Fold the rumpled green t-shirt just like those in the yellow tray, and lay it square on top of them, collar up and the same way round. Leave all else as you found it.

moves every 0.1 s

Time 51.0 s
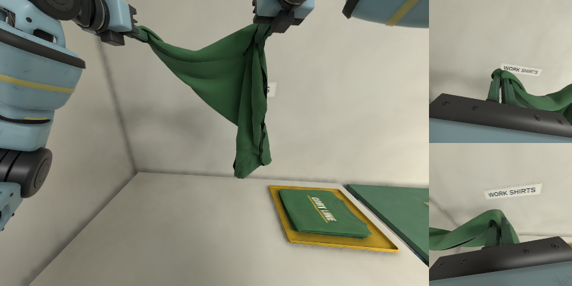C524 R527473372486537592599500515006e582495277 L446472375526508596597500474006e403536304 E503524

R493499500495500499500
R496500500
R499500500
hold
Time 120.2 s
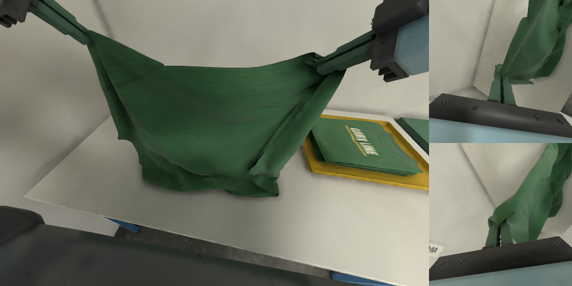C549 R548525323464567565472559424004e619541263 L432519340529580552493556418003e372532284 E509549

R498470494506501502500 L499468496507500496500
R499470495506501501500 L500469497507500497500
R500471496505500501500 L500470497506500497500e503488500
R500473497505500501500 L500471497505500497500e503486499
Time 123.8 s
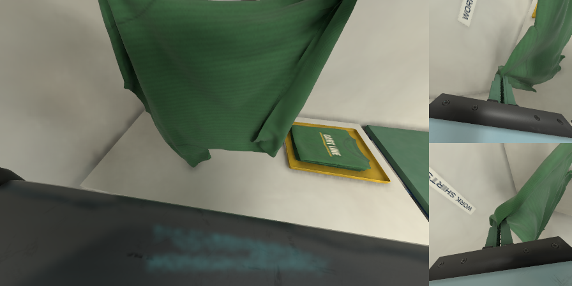C549 R552501346463552577467570436004e617530277 L436494364537564567500572431003e388527306 E509549

hold
hold
L499495496
hold
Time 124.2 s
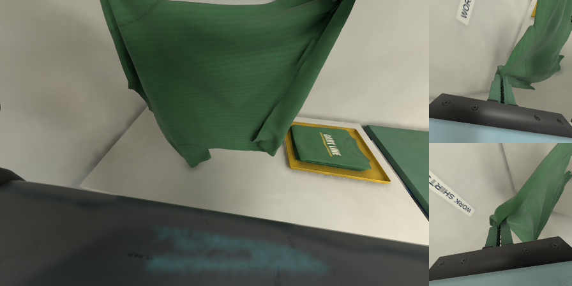C549 R552502346463553576467570436004e617530277 L436495364537565567500572430003e388528306 E509549

hold
hold
hold
E500488
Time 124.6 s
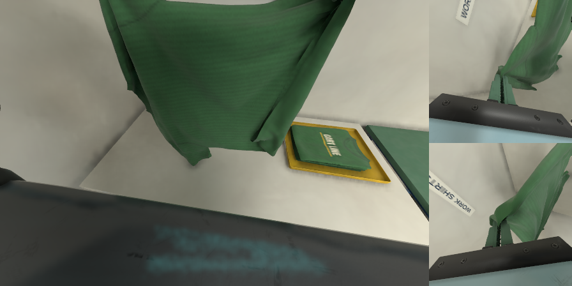C549 R552502346463553576467569436004e617530277 L436495364537565567500572430003e388528306 E509549

E500465
E500441
E500433
E500448
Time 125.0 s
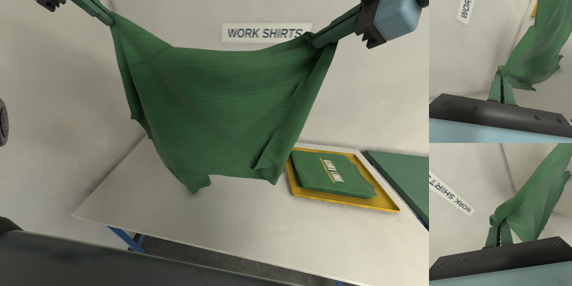C537 R552506343463553576467570436004e617534274 L436499362537565567500572430003e388532304 E509537

hold
hold
hold
hold
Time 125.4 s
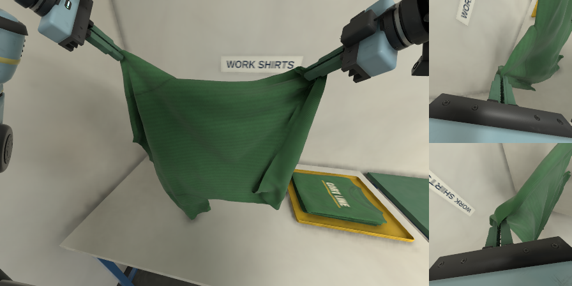C532 R552508343463553576467570436004e617536274 L436501361537564567500572430003e388534303 E509532

hold
hold
hold
hold
hold
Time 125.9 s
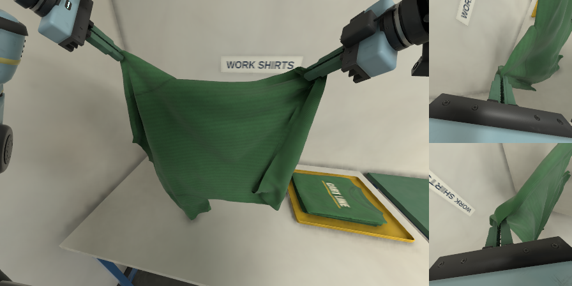C532 R552508343463553576467570436004e617536274 L436501361537564567500572430003e388534303 E509531

hold
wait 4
R500499499500498498500 L500499499500499500500
R500499498501496496500 L499499498e497496497
R499499497502494495500 L499499498500499500500e494495495
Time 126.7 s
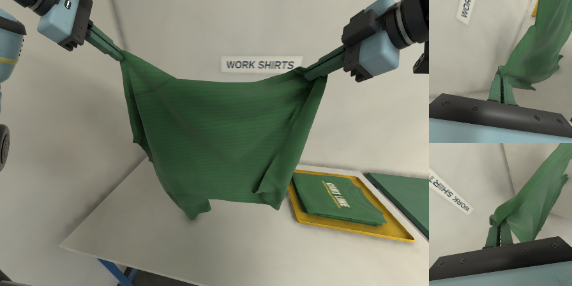C532 R552508342462554575473571435004e617536274 L436501360536565567501572430003e387533302 E509531

R499499497502493495500 L498499497499498500500e495495495
R500499498502493494500 L499499497499498500500e496495495
R500498497502493493500 L499497497500498500500e495494494
R499500497502492493500 L498499497499498500500e495496495
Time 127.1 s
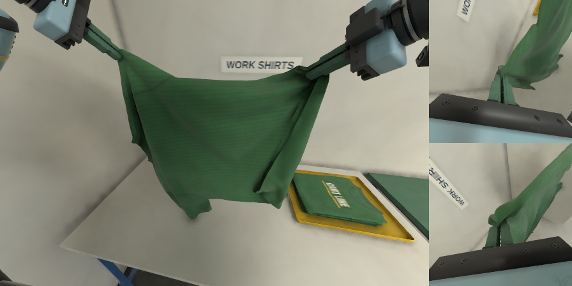C532 R551508341459555572487575435004e617535273 L435500359534566567503571430003e385531300 E509531

R498500497502491492500 L498499496499498500500e496496496
R499498496502490492500 L498498496500498500500e496495495
R500498496502490491500 L498498496500498500500e496495495
R500499496503490491500 L498499496499497500500e497495495
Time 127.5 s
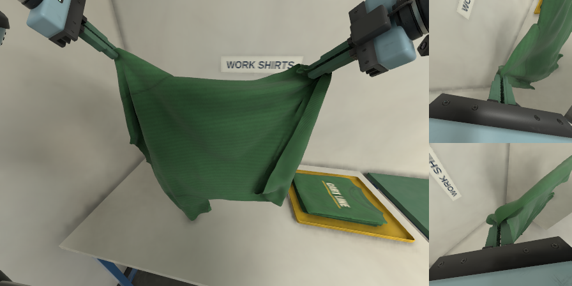C532 R551507339456558568507578438004e617534274 L434500358532566568505570429003e383529298 E509531

R499500496503489491500 L498499496499497500500e497495496
R500498495503488490500 L498497496499497500500e498495496
R500500496502488489500 L498500496499497500500
R499497495504488489500 L498496495500497499500
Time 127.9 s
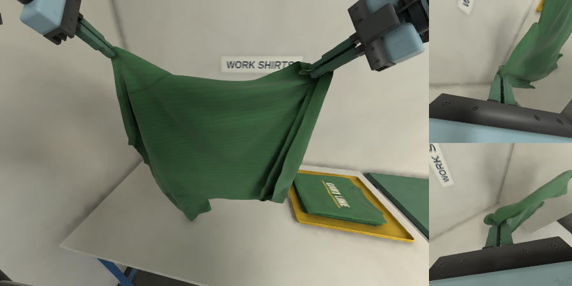C532 R551507337453562563530578445004e616533274 L433499356529567568509569428003e382527297 E509531

R499500495503488490500 L498499496499497500500e498495496
R500500495503488489500 L498499496498497500500e497493495
R500499495503487489500 L498498496499497500500e497493495
R500500496503487489500 L498500496499497500500e497495495
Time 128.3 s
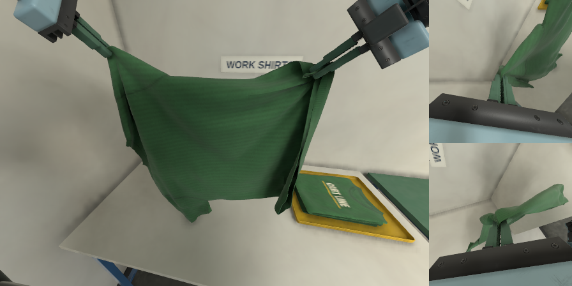C532 R550507335452568556552573456004e615531275 L432499354525569568512568427003e381524294 E509531

R500498495504487489500 L498498495499497500500e497494494
R500499495504487489500 L498498495499497500500e498494495
R500502496505486490500 L498500496499497500500e498496496
R500500496506486491500 L498498496499497500500
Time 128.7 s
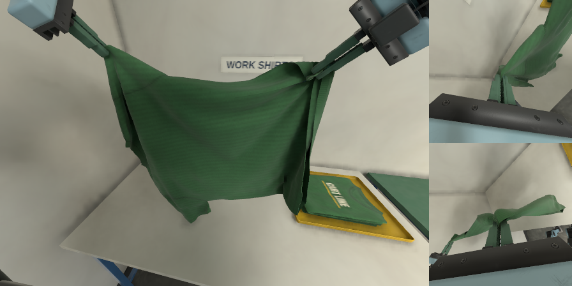C532 R550507334452571552571566475004e613530276 L432498352522570568515567427003e380522293 E509531

R501499496506486491500 L498498496499497499500
R501499496505485491500 L498500497499497499500
R500499496505485491500 L498499496499497500500e498495496
R500499496506486491500 L498499496499497500500e497494494
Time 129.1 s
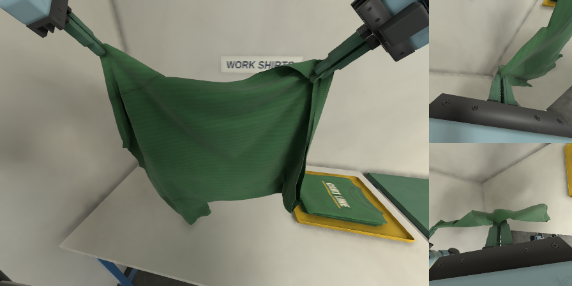C532 R551507332451574547583556497004e612529276 L431498350519571568519565427003e380521291 E509531

R501500495506486492500 L498499496499497500500e497495494
R501498495506486492500e502495496 L498497496499497500500e498494494
R501501497505487492500e503493494 L498499497499497499500e499495495
R502500497505487492500 L498500497499497499500e498497496
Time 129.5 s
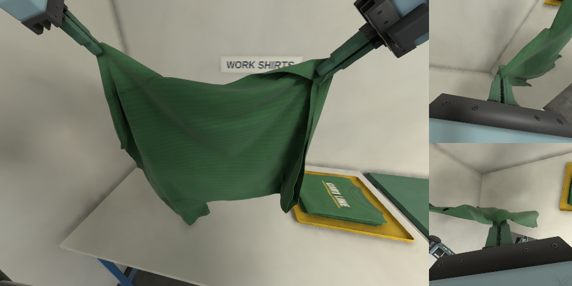C532 R551507330451576543587545520004e613527275 L430497349517571568523564427003e379519289 E509531

R502499496506487492500 L498499497499497500500e498494494
R501501497505488493500 L499500497499497500500e499497497
R501499496505488493500 L499498496
R502500497505488493500e501494497 L499500497499498500500
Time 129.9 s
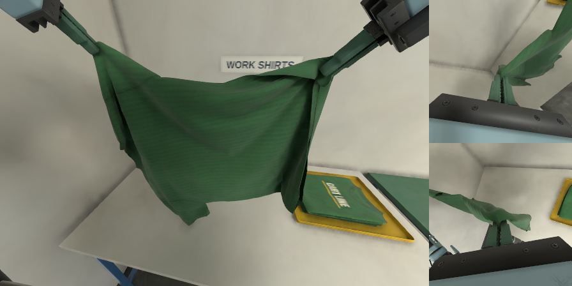C532 R552507328452578540586532540004e612527275 L429497348515572567526563427003e378517288 E509531

R502500497505489493500e504491493 L498500498499497500500e500495496
R502500497504490494500 L499499498499497500500e498495494
R501499497504490494500 L499499497e499496496
R501500498504491494500 L499500498499498499500e499497497
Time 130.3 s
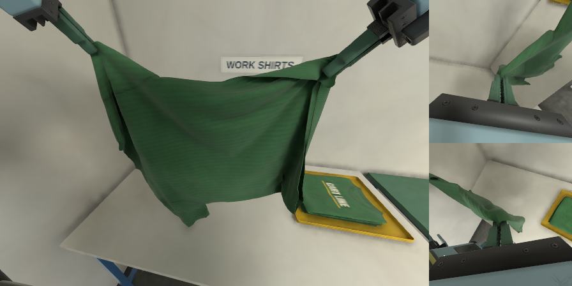C532 R552507327454580538581521555004e613524274 L429497347512573567528562427003e378515286 E509531

R501500498503491495500 L499500499
R501500498503492495500 L499499499500498500500
R501499498503493496500 L499498498500498500500
R502500498503494496500
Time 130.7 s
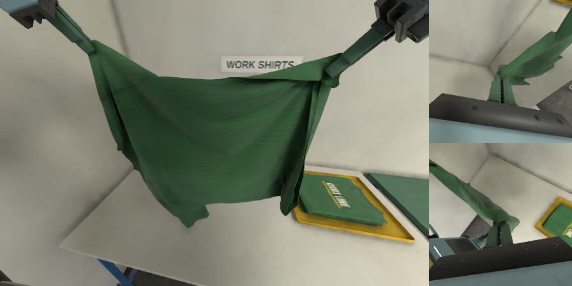C532 R553507326455581536575513565004e612524274 L428497346511574567531561427003e378514285 E509531

R502500499502495497500 L499500499499499500500
R500500499501497498500
L500500500
R500500500
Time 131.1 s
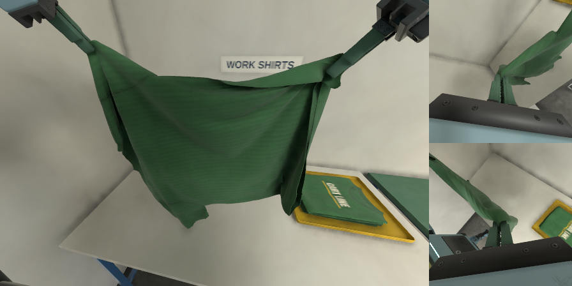C532 R553507326456582536573510568004e612523274 L428497346510574566531561427003e378514285 E509531

hold
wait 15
R501501500 L499497500501500500500
R502503499 L498493500
R503504499 L497490500502500499500
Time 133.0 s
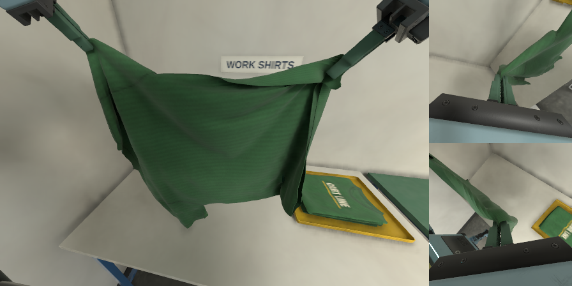C532 R553508326456582536573510567004e612524274 L428496346510574567531561427003e379514285 E509531

R503504499 L497488500
R503505500 L497488500502500500500
R504505500 L497488500503500500500e501493496
R503505499 L497490500e499493493
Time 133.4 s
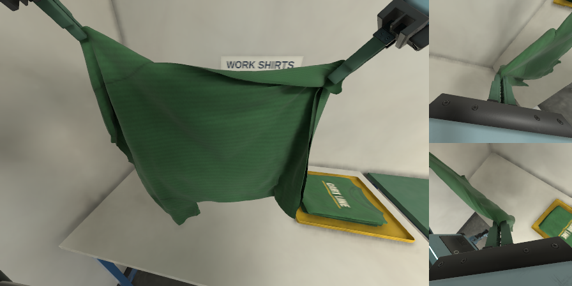C532 R555510326456582536573510567004e614526273 L426490346511571569531564429003e379511284 E509531

R502503499 L497492500e500494495
L499495500501500500500e500495496
R501502501 Le499499498
hold
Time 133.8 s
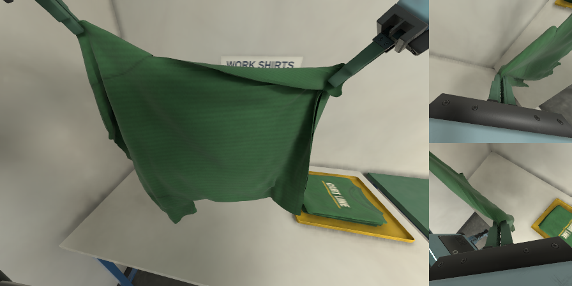C532 R555511326455582536573510567004e615527273 L426488346511571570531564430003e379510283 E509531

hold
hold
hold
hold
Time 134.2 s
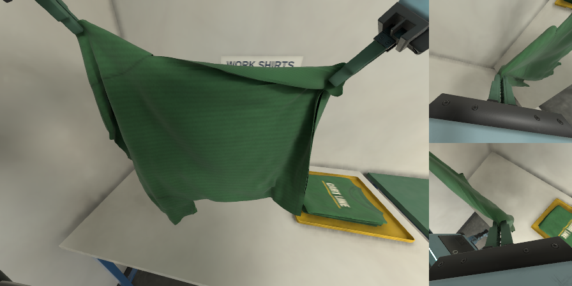C532 R556511326456582536573510567004e615527273 L426488346511571570531564430003e379510283 E509531

hold
hold
hold
hold
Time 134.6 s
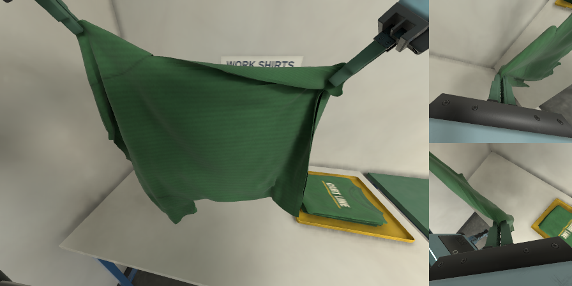C532 R556511326456582536573510567004e615527273 L426488346511571570531564430003e379510283 E509531

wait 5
E500502
E500517
E500539
E500556
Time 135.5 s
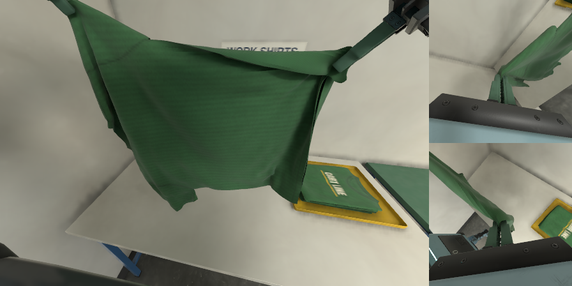C537 R556509326456582536573510567004e615524274 L426486347511571570531564430003e379507283 E509537

E500553
hold
hold
hold
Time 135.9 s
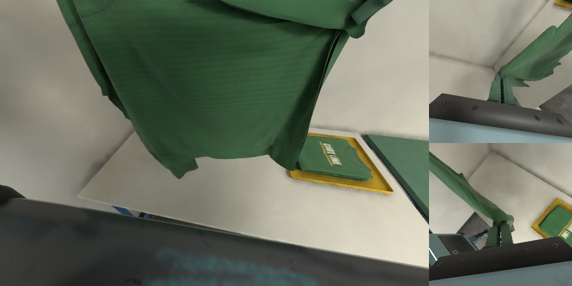C546 R556505328456582536573510567004e615521275 L426483349511571570531564430003e379504285 E509546

hold
hold
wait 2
R497500492 L497500492499500499500
R495500483499500500500 L493500484498501497500
